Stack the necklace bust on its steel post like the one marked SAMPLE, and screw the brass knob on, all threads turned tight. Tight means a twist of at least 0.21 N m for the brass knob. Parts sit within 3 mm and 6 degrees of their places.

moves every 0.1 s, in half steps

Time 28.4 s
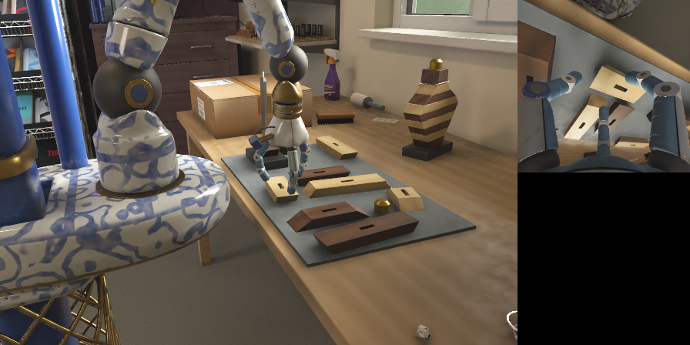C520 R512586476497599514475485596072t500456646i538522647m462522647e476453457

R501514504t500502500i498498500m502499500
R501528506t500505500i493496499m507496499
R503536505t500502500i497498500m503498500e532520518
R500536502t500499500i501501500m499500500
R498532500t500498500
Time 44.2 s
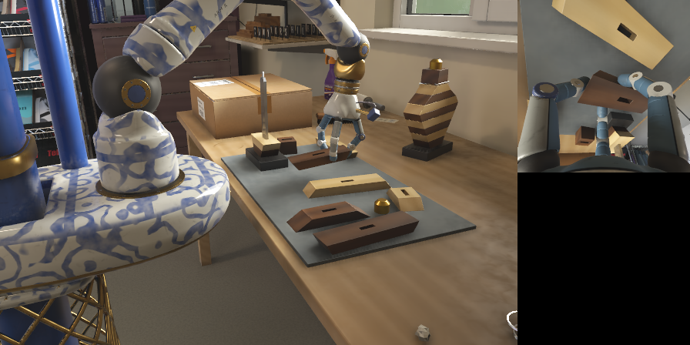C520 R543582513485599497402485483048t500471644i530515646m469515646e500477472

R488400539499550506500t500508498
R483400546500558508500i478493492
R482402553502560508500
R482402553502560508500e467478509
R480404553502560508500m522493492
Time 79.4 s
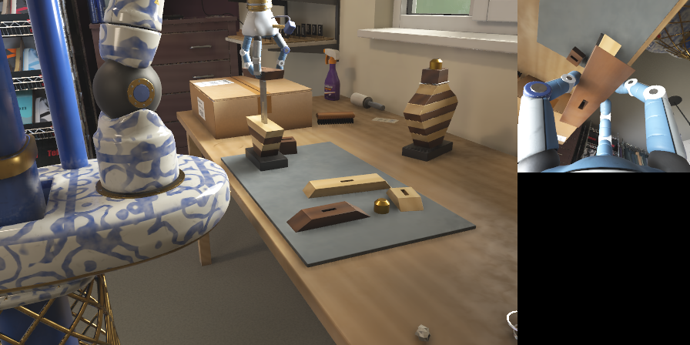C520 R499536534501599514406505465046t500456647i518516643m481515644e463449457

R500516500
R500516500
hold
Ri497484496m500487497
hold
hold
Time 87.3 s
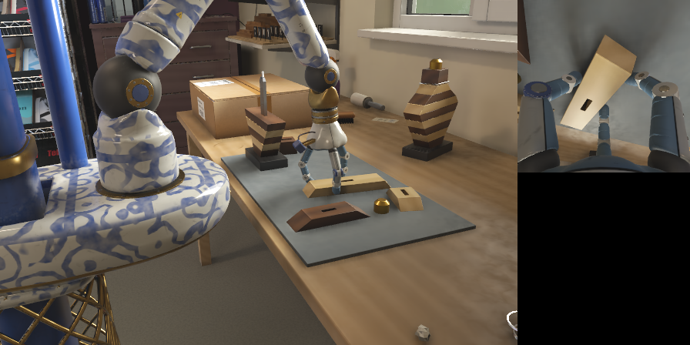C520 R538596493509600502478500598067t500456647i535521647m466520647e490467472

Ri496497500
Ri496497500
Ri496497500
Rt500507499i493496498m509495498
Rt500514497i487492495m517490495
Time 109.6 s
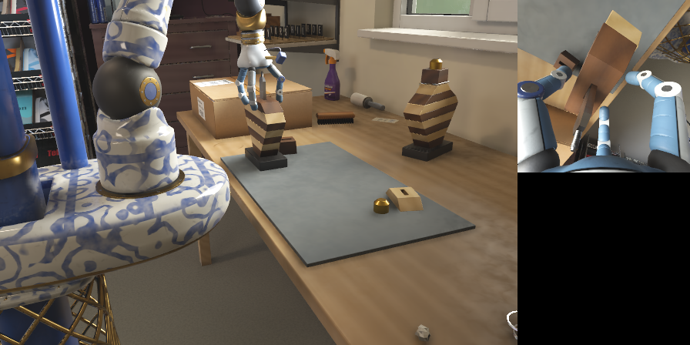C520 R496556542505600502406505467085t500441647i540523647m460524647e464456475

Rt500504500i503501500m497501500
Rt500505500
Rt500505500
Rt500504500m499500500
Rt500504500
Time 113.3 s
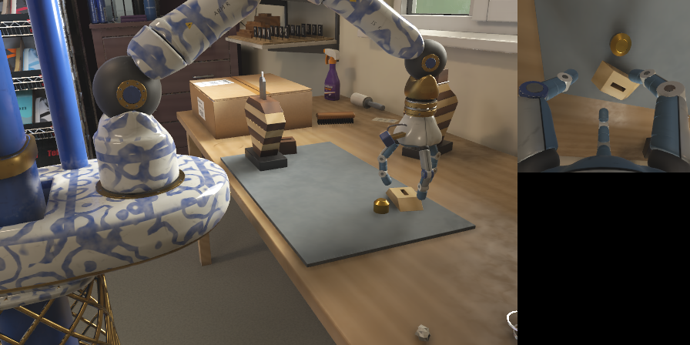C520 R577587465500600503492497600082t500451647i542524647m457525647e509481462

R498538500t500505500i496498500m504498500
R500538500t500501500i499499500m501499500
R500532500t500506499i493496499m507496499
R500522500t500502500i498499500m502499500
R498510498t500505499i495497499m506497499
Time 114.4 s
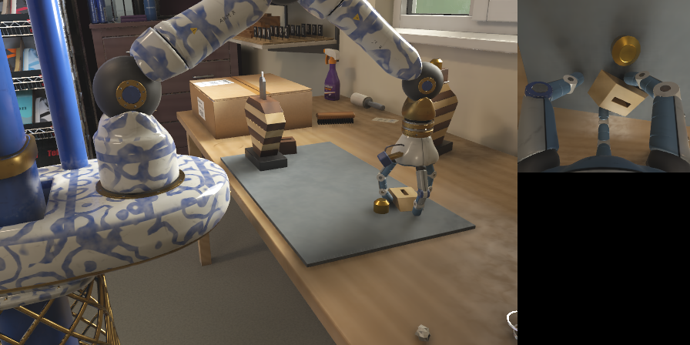C520 R577597465500600503492497600064t500461646i535520646m465520646e512486462

Rt500512500i490494500m510494500
Rt500500499i499500500m501499500
Rt500502499i493497498m508497498
Rt500506497i485493495m515493494
Rt500513495i479489492m521490491
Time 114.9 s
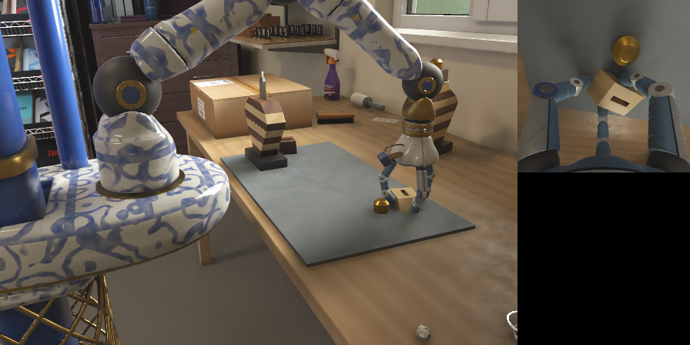C520 R577597465500600503492497600050t500470645i531515646m470515646e512486462

hold
Rt500505498m520494493
Ri480496493
hold
R500496500
R500484500
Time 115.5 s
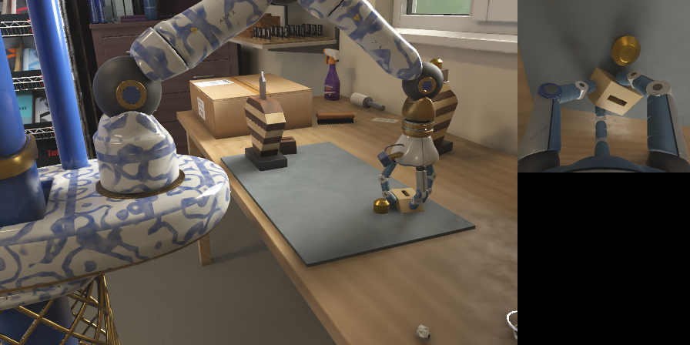C520 R577596465500600503492497600041t500479642i530511645m470510645e512485462

R500468500
R495450505
R489436515500498500500
R470428535500496500500
R453426557502494502500e446446524
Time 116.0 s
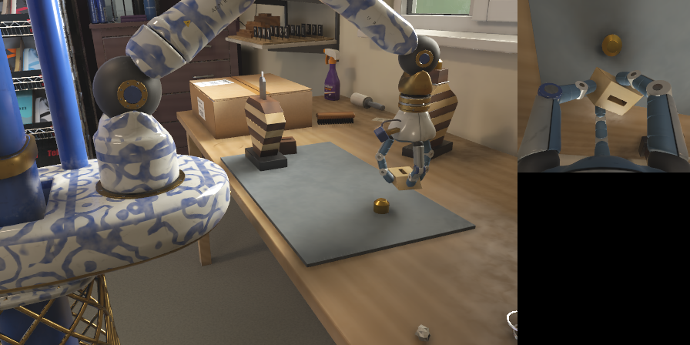C520 R574583469500600503491497600041t500479642i530511645m470510645e505477462

R441432569502492502500
R436438577500492502500
R435442579500492502500i480497493
R435444579502492502500
R434444577502492502500
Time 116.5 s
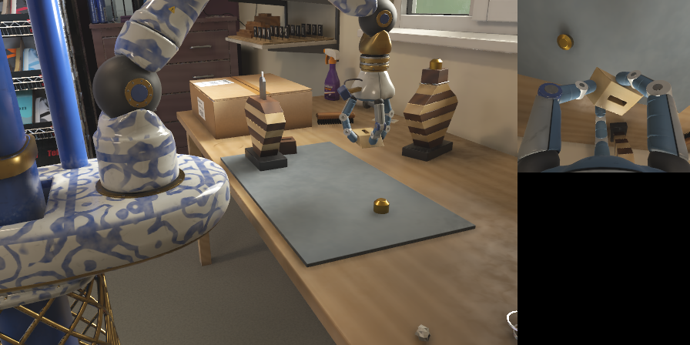C520 R557566489500600505484495599041t500479642i530511645m470510645e489464468

R435444579502492502500
R435444579502490502500m520497493
R435444579502490502500
R435444579502492502500
R435444579500492502500
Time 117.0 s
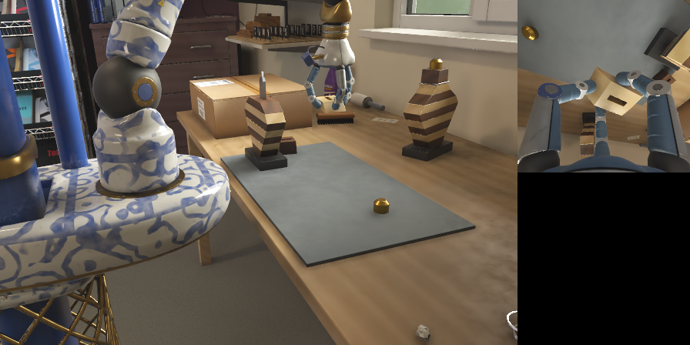C520 R539551510499600507476493597041t500479642i530511645m470510645e475456468

R436446577500492502500e461490510
R437444579502490502500e464494512
R435444579502490502500
R436446577502492502500i480498493
R439448572502494502500
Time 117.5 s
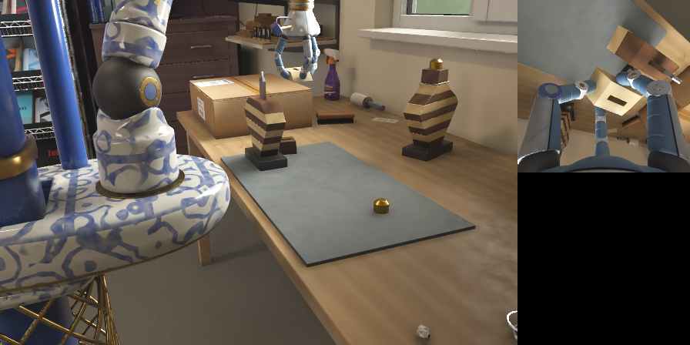C520 R521536531498600508468492594041t500479642i530511645m470510645e466455471

R446454564
R461466549
R474478532m521497493
R487490515
hold
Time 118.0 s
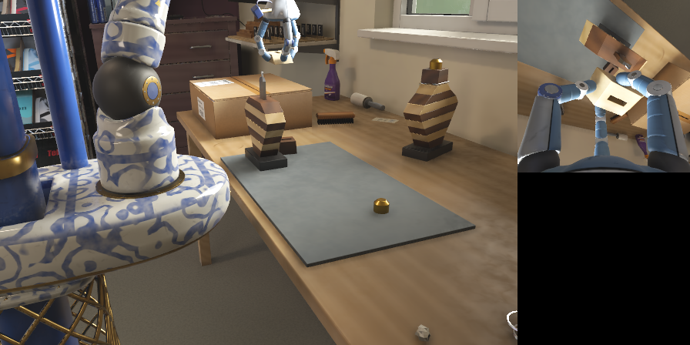C520 R511528542497600508467491594041t500479642i530511645m470510645e463455474

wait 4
Ri479497493
Rm521498493
hold
hold
R487502499498498500500
R474506495496498499500i479498493
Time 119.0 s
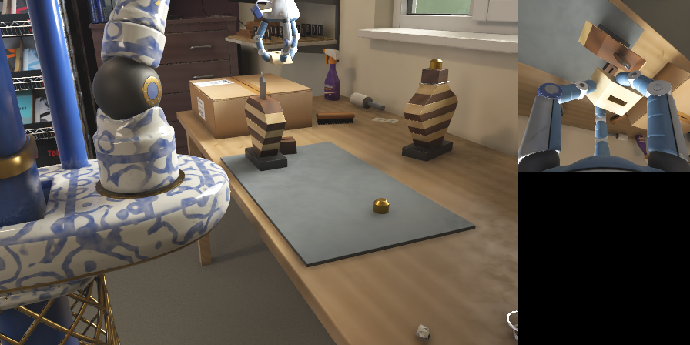C520 R510528542497600508466492594041t500479642i530511645m470511645e463455474

R464508493494500499500
R458508492494500499500
R464508495494500499500
R475506497
R487502499498500500500
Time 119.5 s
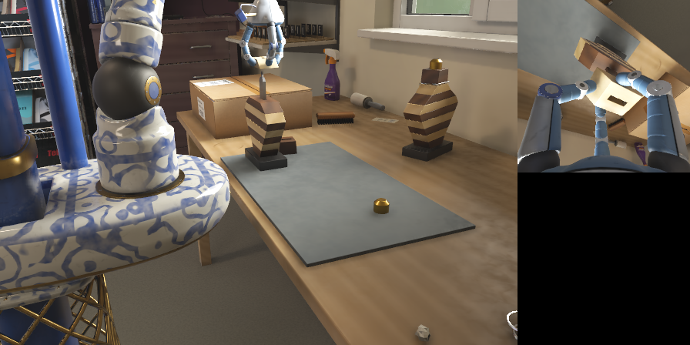C520 R501531541498600503466497594041t500479642i530511645m470511645e459453472

R496500499
R500506500
R500516500
R500520498
R500520498
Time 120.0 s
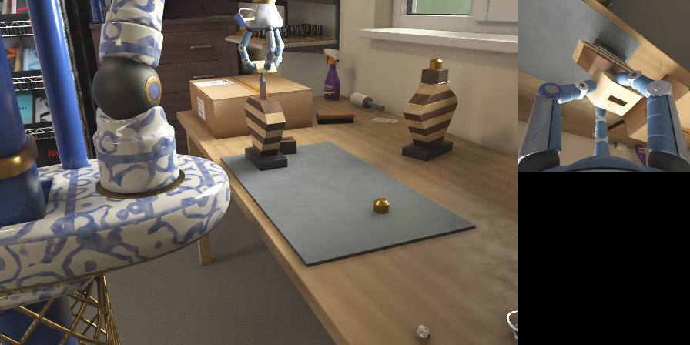C520 R501533540498600502466497594041t500479642i530511645m470511645e459453472

R500518500
R500518500m522498493
R500518500
R500516500
R500510500
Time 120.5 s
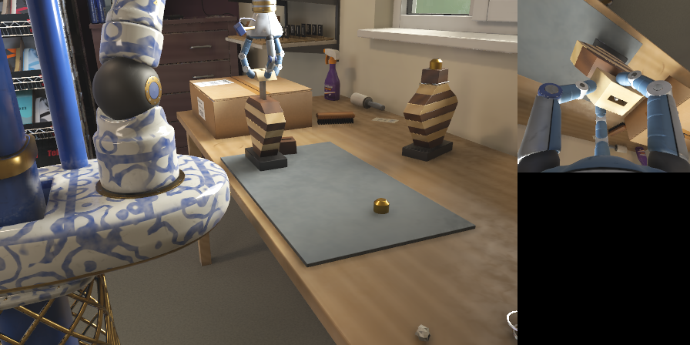C520 R501538540498600502466497594041t500479642i530511645m470511645e459454473

hold
hold
Rt500500501
hold
hold
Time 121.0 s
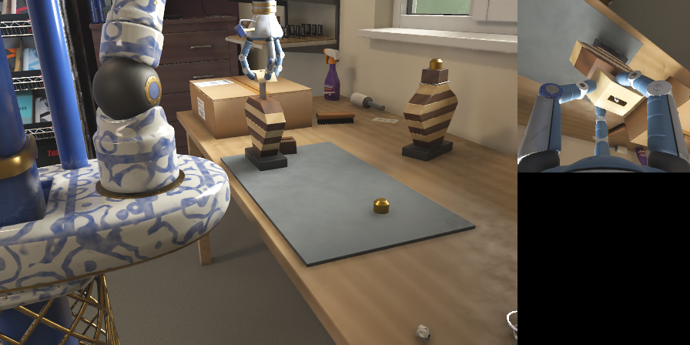C520 R501539540498600502466497594041t500479643i530511645m470511645e459454474

R500510500
R500520500
R500530500
R500536500
R500538500i479499494
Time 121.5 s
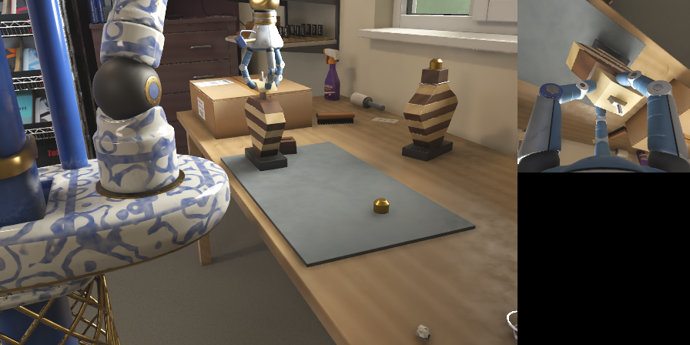C520 R501546541498600502466497594041t500479643i530511645m470511645e460455475

R500534500
R500526500t500500499e499506513
R500518500i478498493
R498510500
hold
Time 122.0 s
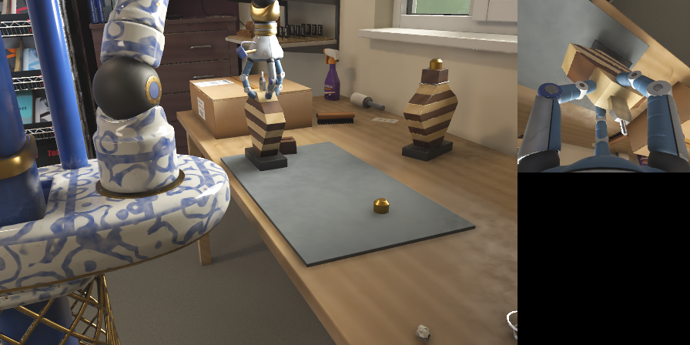C520 R501552541498600502466497594041t500479642i530512645m470511645e460456478

R500500500
hold
Ri484498495m517498495
Ri494499499m506499499
Rt500499500i501500500m499500500
Rt500498500i501501500m499501500
Rt500497500i501502500m499501500
Rt500497500i501502500m499502500
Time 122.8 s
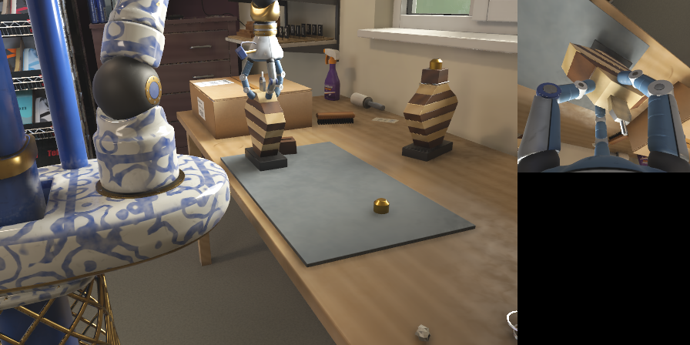C520 R501552541498600502466497594045t500477642i533512646m468511645e460456478

Rt500492502i504504500m496504500
Rt500484504i508508501m492509501
Rt500484504i506508501m493509501
Rt500488503i502506501m497506501
Rt500494501m500503500
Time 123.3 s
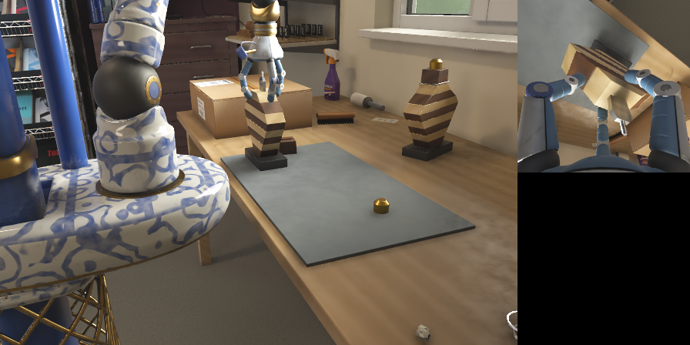C520 R501552541498600502466497594069t500460646i539521647m461520646e460456478

Rt500497500i499501500
R500496500t500498500
R500482500
R505464497500498500500
R528452480500492500500
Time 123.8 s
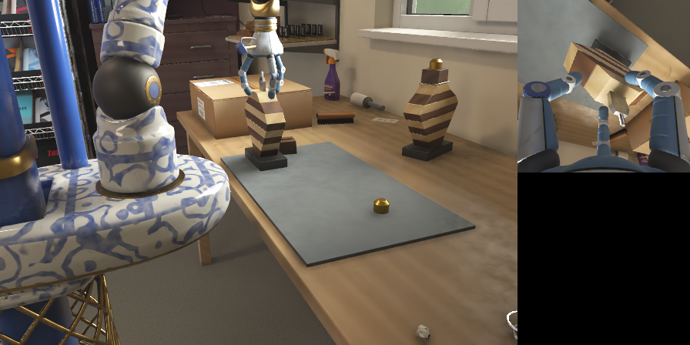C520 R501548540498600502466497594071t500457646i538522647m462521646e460456476

R555452468500482500500
R585464486500460500500
R602480520498438500500
R597502562498428498500
R576522590500424498500
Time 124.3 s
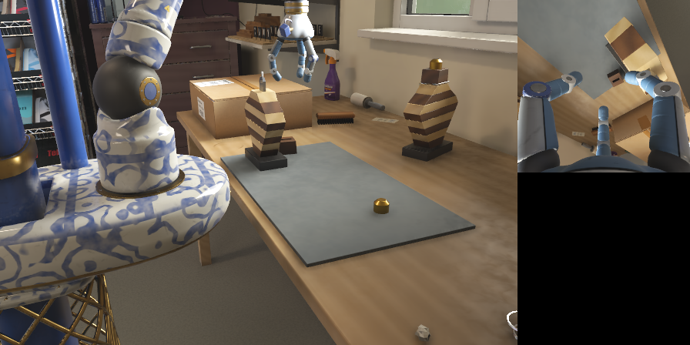C520 R522540542497600500431498572071t500457646i538522647m462521646e473463481

R540558594502422498500
R508594580502422498500
R484612562504424497500e512558547
R469618549504426497500e501544536
R465614536504434497500e500536529
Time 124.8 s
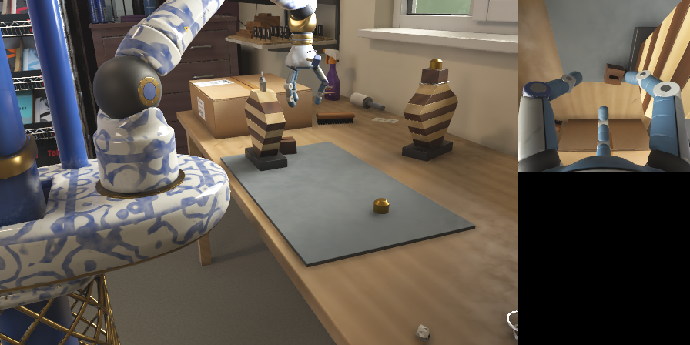C520 R525563562499600499400499510071t500457646i538522647m462521646e482482496

R465602528504448499500e499532525
R472576520502468500500
R480548512502486500500
R489522504
R496506501
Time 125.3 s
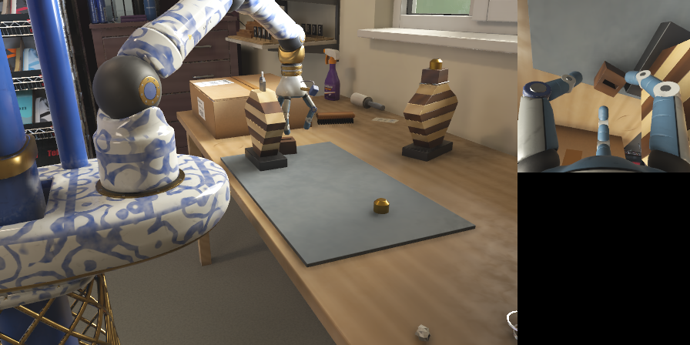C520 R519581566499600500401499483071t500457646i538522647m462521646e481489501

hold
hold
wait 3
R498516500
R498534500
R498546500
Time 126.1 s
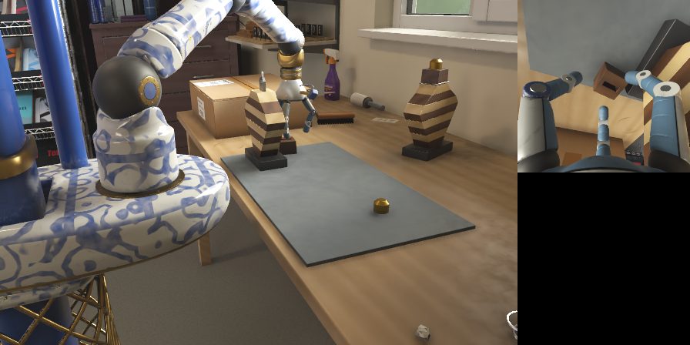C520 R518585567500600500401500483071t500457646i538522647m462521646e482490501

R498548500
R498538500500500498500
R500526500
R500512500
hold
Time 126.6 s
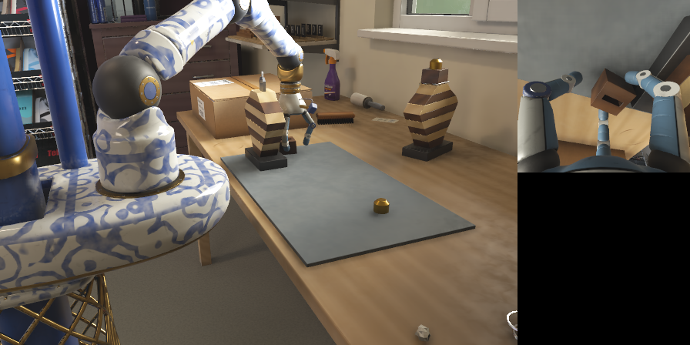C520 R518593567500600500401500483071t500457646i538522647m462521646e482494503

hold
hold
R500500500t500505500i495497500m505498500
Rt500511500i490495500m510495500
Rt500512500i489494500m510494500
Rt500512500i489494500m510494500
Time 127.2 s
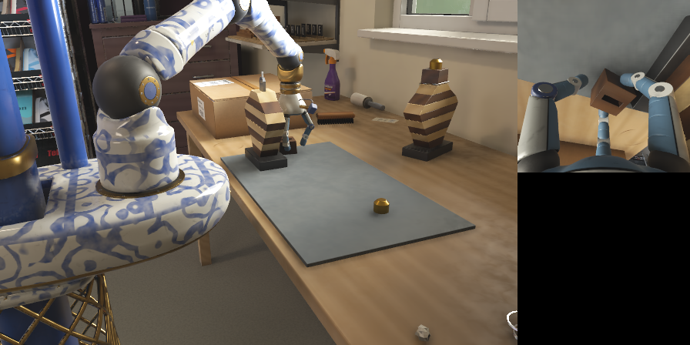C520 R518593567500600500401500483054t500467646i531517647m469517647e482495503

Rt500500499i497499499m502499500
Rt500502498i491496496m509496497
Rt500507497i483492493m516493494
Rt500512495i479490491m521490491
Rt500509496
